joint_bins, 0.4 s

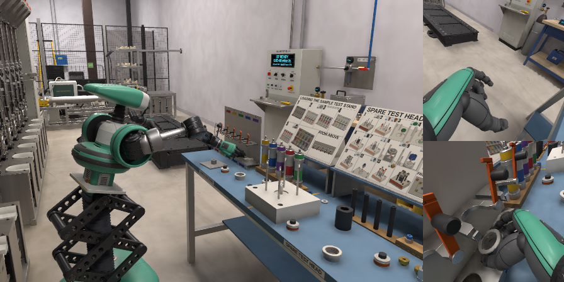R joints 123 16 -126 72 -130 80 -3, 776 -191 858, 82 -3 -58, -2 -100 3, 35, tips 15 12 124, 15 78 125, 6 45 63, -10 42 56, -22 42 51. L joints 8 63 27 127 49 -68 90, 564 376 920, 57 -47 -68, -63 -77 1, 52, tips 15 -1 124, 15 -92 125, 6 -44 74, -10 -40 66, -21 -39 60. Torso joints 118. Base. Camera -507 -1544 1407, 60 76 -25, 79 -62 0

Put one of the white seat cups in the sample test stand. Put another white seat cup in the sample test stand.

126 127 127 127 125 127 131 52 128 128 128 128 128 128 128 128 128 128 128 128 128 128 128 128 128 128 128 128 128 128 138 128 128 128 128 128 128 128 128 128 128 128 128 128 128 128 128 128 128 128
